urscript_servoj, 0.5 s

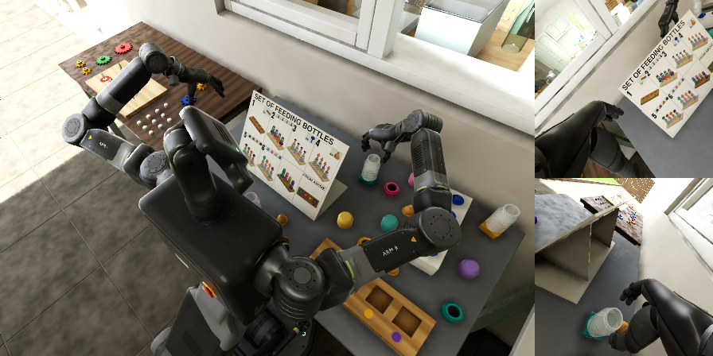R joints 82 27 -71 64 102 -73 -48, 583 -97 152, 0 0 -100, 17 99 0, 58, tips 15 10 125, 24 83 126, 7 83 125, -10 40 66, -21 39 60. L joints 99 103 -69 118 104 -77 -2, 331 434 292, 0 -1 -100, -94 34 0, 96, tips 15 12 123, 21 -106 124, 4 -106 125, -13 -107 122, -28 -104 102. Torso joints 276. Base. Camera -105 -338 974, 38 45 -81, 67 -74 -10
servoj([1.4297, 0.4748, -1.2321, 1.1217, 1.7741, -1.2689, -0.8371]) # right
rq_move(101) # right
set_thumb([0.015, 0.010, 0.125]) # right
set_index([0.024, 0.083, 0.126]) # right
set_middle([0.007, 0.083, 0.125]) # right
set_ring([-0.010, 0.040, 0.066]) # right
set_little([-0.021, 0.039, 0.060]) # right
servoj([1.7318, 1.8019, -1.2121, 2.0664, 1.8092, -1.3389, -0.0360]) # left
rq_move(0) # left
set_thumb([0.015, 0.012, 0.123]) # left
set_index([0.021, -0.106, 0.124]) # left
set_middle([0.004, -0.106, 0.125]) # left
set_ring([-0.013, -0.107, 0.122]) # left
set_little([-0.028, -0.104, 0.102]) # left
set_torso([0.276])
set_base([0.000, 0.000, 0.0000])

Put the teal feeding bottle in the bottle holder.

servoj([1.3742, 0.4702, -1.2344, 1.1174, 1.7511, -1.2277, -0.8630]) # right
rq_move(147) # right
set_thumb([0.015, 0.018, 0.125]) # right
set_index([0.024, 0.073, 0.126]) # right
set_middle([0.006, 0.073, 0.125]) # right
set_little([-0.021, 0.039, 0.059]) # right
set_base([0.000, 0.000, 0.0001])
